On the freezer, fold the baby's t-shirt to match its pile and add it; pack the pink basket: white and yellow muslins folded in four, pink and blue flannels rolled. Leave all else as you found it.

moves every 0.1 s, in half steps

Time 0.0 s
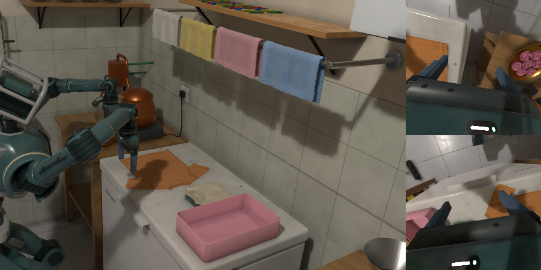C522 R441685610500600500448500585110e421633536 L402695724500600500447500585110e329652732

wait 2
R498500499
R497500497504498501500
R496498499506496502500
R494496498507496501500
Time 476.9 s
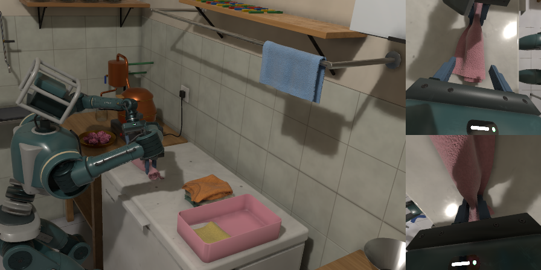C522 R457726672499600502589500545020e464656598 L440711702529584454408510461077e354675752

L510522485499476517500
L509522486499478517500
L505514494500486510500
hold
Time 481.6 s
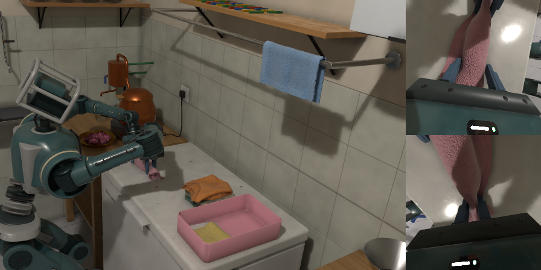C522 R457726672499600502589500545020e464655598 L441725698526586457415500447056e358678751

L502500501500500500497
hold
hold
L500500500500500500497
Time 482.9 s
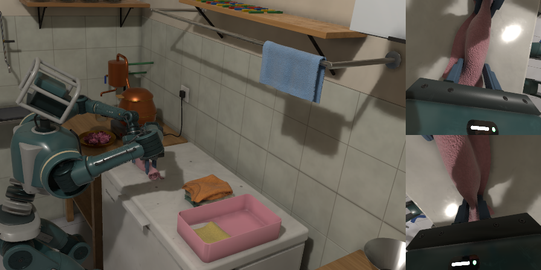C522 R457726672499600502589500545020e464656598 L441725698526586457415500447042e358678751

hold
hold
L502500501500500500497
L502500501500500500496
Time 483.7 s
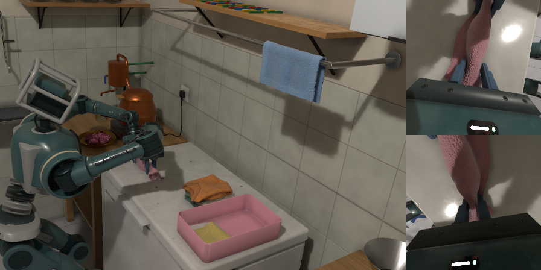C522 R457726672499600502589500545020e464656598 L441725698527586457415500447035e358678751

L500502500500500500497
hold
hold
hold
L500500500500500500497
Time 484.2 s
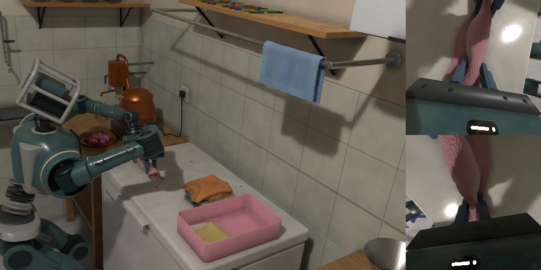C522 R457726672499600502589500545020e464655598 L441725698527586457415500447030e358678751

L500500500500500500496
hold
hold
L502500501500500500497
L503500500500500500496
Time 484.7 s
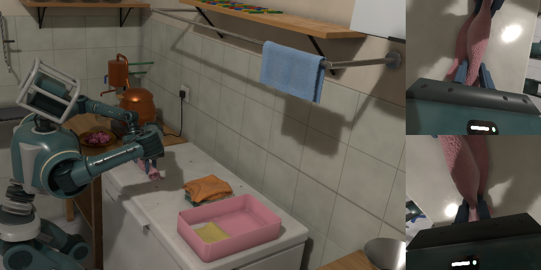C522 R457726672499600502589500545020e464656598 L441725698527586457415500447026e358678751

hold
L500502500500500500497
hold
hold
hold
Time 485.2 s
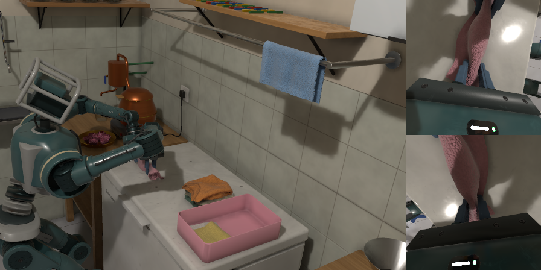C522 R457726672499600502589500545020e464656598 L441725698527586457415500447024e358678751

hold
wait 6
R500486500499494502500 L502486501
R500472500497488500500 L502472501502500501500
R500464500 L500464500
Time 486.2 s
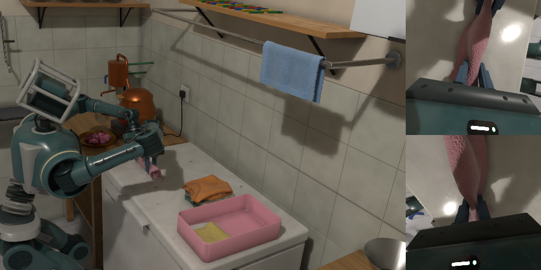C522 R458723672499600501587500549019e463655598 L442722698526587458415500447023e358676751

R500464500 L500464500500500500497
R500464500 L500464500500502500496
R500466500500498500500 L501466498
R503466500 L501466498500498500500
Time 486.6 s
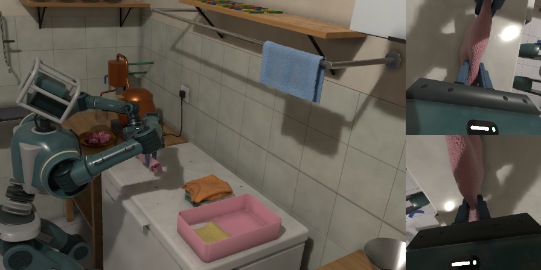C522 R458714672499600501586500550019e462652597 L442713698526587458415500448021e359673750

R504466501500498500500 L501464498500496500500
R504466501500494500500 L500466497500494500500
R506466502500492500500 L500468497500492500500
R509466502500490500500 L501466496500490500500e495476496
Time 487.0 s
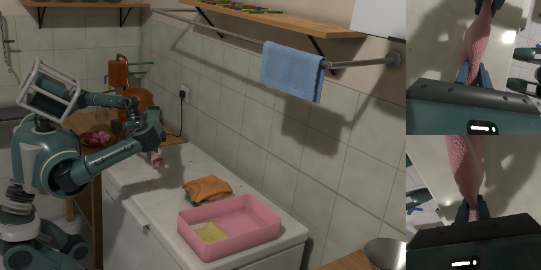C522 R459707672499600501584500554019e461650597 L442706697528587459418500443021e358670750

R510466500500488500500 L502466494500488500500
R514466501500486500500 L501466493500486500500
R516466503500484500500 L501466493500484500500
R515468504500482500500e492488506 L502468491500482500500
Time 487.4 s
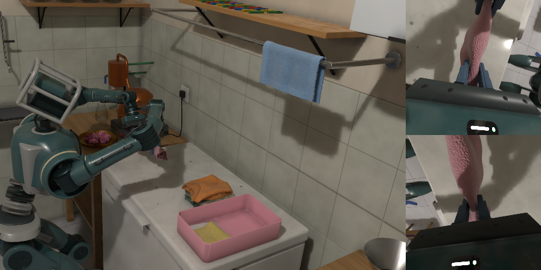C522 R462699672499600501577500563019e460648597 L442698696533587463425500434021e358665749

R516468503500480500500 L502468488500482500500
R516474503500484500500 L500472490500484500500
R507488504500492500500
R502498501 L501498498
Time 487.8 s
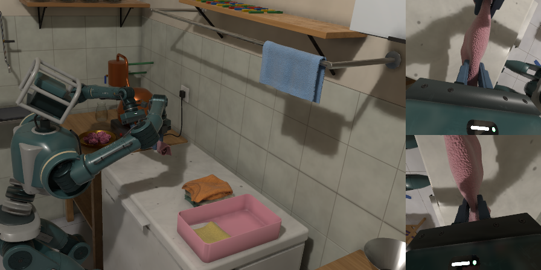C522 R464695673499600501571500570019e459647598 L442694694536587466431500428020e358661748

hold
hold
R500500500 L500500500
R504500501500498500497 L501500498500496500497
R514498501500490500508 L506498492499488502508
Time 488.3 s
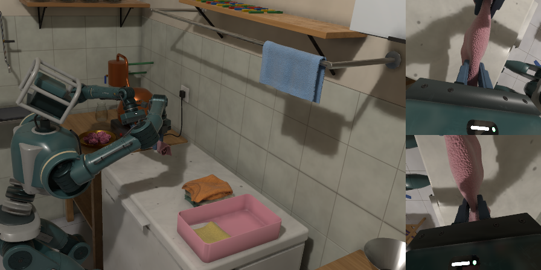C522 R465695673499600501571500571017e459647598 L442694694536587466432500427020e358661748

R524496502500482500497 L510496485496482502500
R529496503500478500500 L512496482495478503500
R527496502500476500500 L514496483495476503500
R527496502500476500500 L514496483496476502500
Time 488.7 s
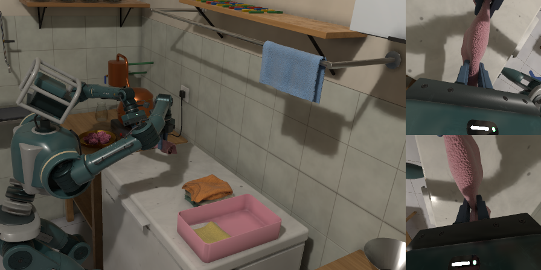C522 R470694673499600501559500581016e460649600 L445693691540586469444496417020e360659746

R527496504500476500500 L512496482496478502508
R526496503500476500500 L514496483495478503500
R526498503500476500500 L514498483495476503500
R526498503500476500500 L515498481495476503500
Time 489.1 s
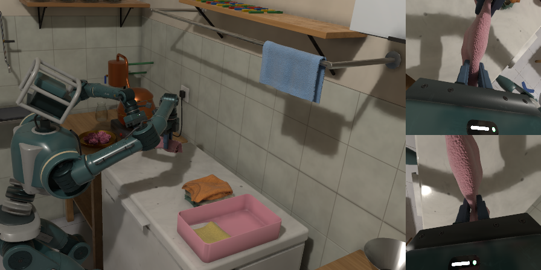C522 R476693674499600501544500590016e460651602 L448692687543586473460492409019e363655743

R525498505500478500500 L517498480495478503500
R523498503500478500500 L517498480493478502500
R523498503500476500500 L517498480494476501500
R523498503500476500500 L517498480494478501500
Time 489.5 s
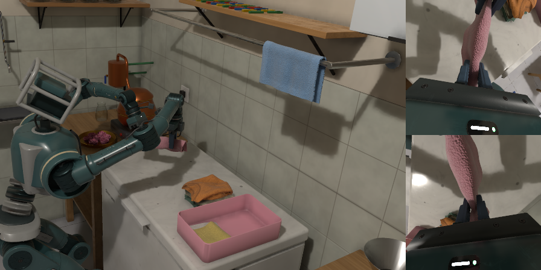C522 R482693675498600500527500596016e460652605 L452692682546586477477487404019e367652740

R523500503500476500500 L517498480494478501500
R520500504500478500500 L518500481493478502500
R520500504500478500500 L518500478493478502500e516480477
R520500504500476500500 L519500480493476499500
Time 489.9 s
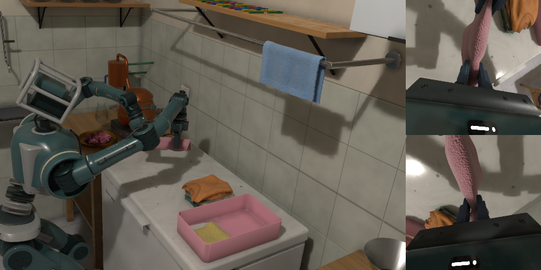C522 R486693676498600500510500599016e459654608 L456692678549585481493482402019e371649735

R520500504500476500500 L519498480493476499508
R517500504500478500500 L519500480493478499500
R519502502500478500500 L519500480493478499500
R519502502500476500500 L519498480493478499500
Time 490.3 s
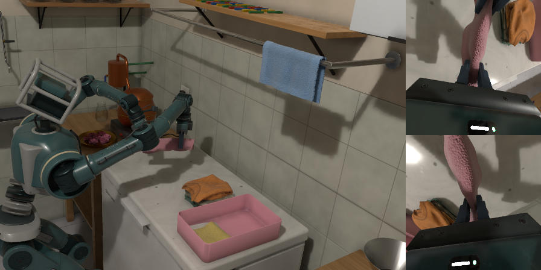C522 R491693676498600500493500600016e458655612 L460692673552584485511477403018e375646731

R517502504500476500500 L521498478493478499508
R516500503500478500500 L521500478491478498500
R517500501500478500500 L521500478491478498508
R516502503500478500500 L522500479491478498500
